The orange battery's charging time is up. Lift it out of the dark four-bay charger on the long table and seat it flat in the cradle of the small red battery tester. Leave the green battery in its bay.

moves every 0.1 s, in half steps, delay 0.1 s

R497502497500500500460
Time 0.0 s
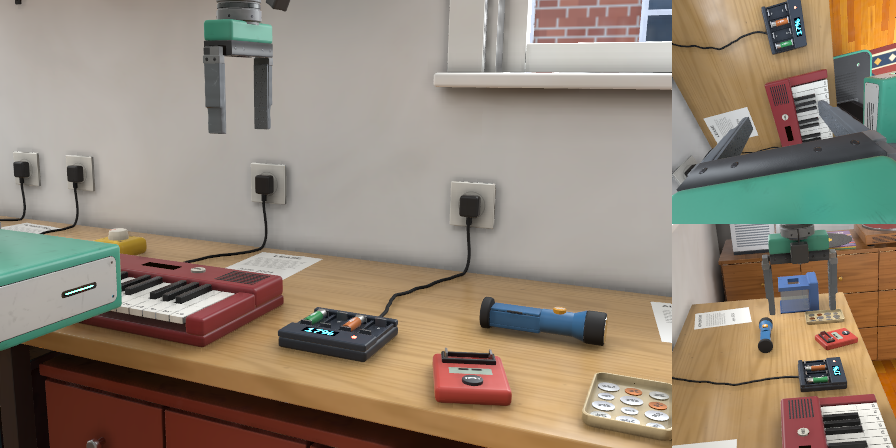C511 R468519520500600500456500410110e404433449

R503502492500496500460
R513506485500490500460
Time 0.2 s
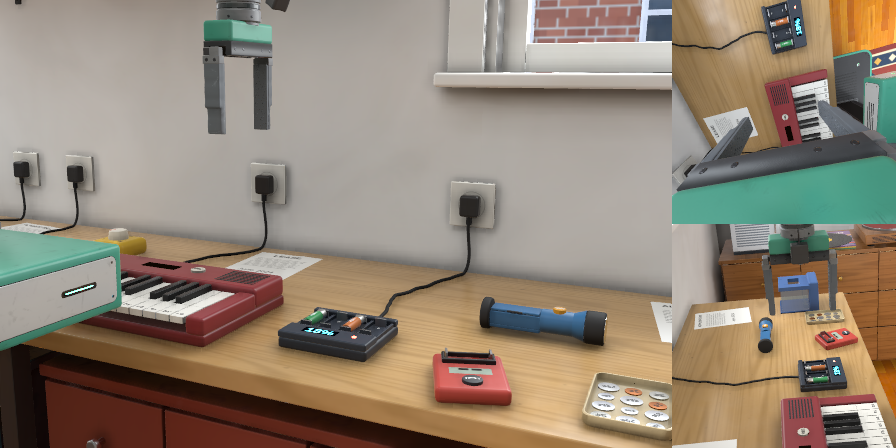C511 R468519519500600500457500410110e404433449

R524512476500480500460
R534516469500472500460
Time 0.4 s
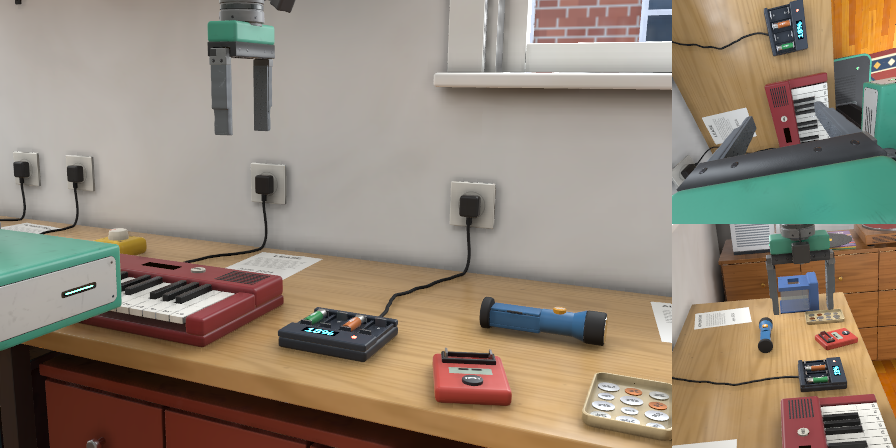C511 R470519518500600500461500408094e404433449

R543522464500466500460
R547528460500462500460
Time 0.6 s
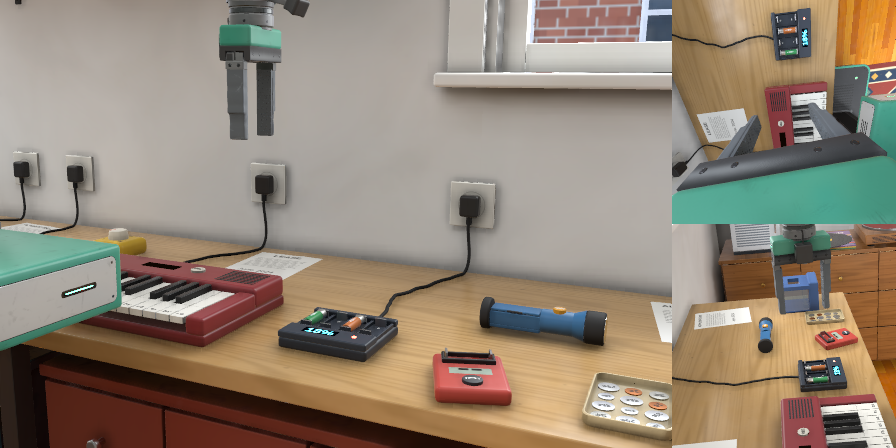C511 R474521515500600500471500404076e405433449

R549532458501460499460
R547536457501460499460
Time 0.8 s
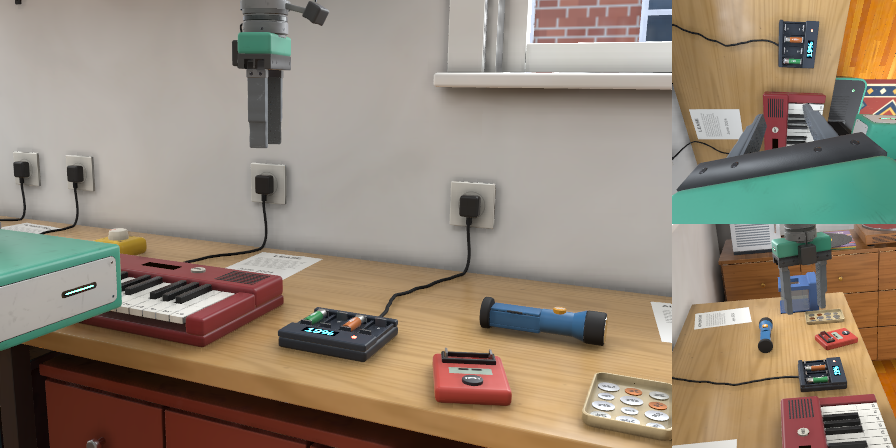C511 R479524511499600500485500401058e408434449

R545538460499460499500
R544542463499460499500
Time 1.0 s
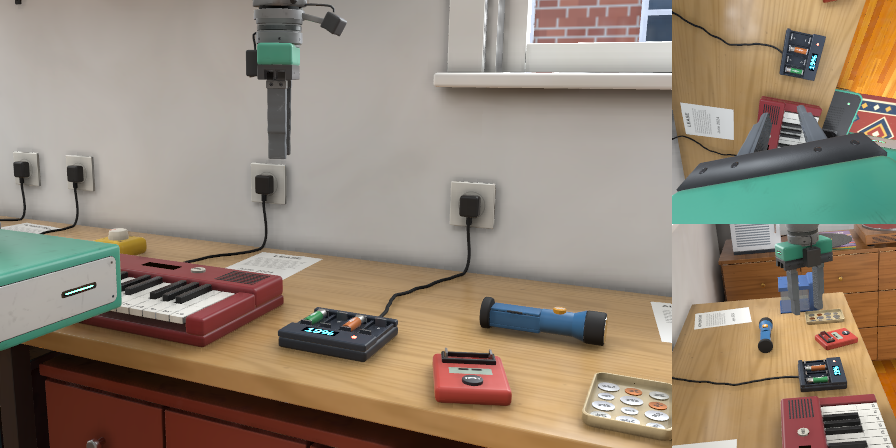C511 R485528507499600500499500400040e410435449

R543546464500460500500
R540550464501460499500
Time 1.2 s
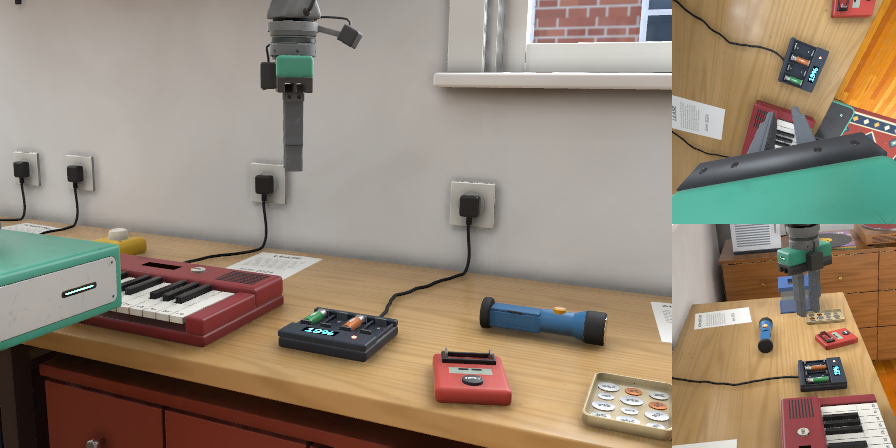C511 R489532504499600500514500401023e413436450

R539552465500458497500
R536552468500458497500
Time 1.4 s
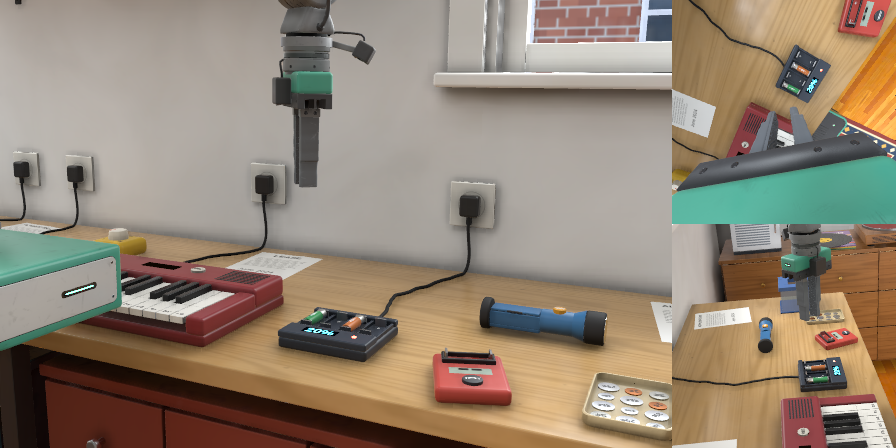C511 R494537501499600500528501404023e417438450

R534556469499458499500
R532560472500460500500
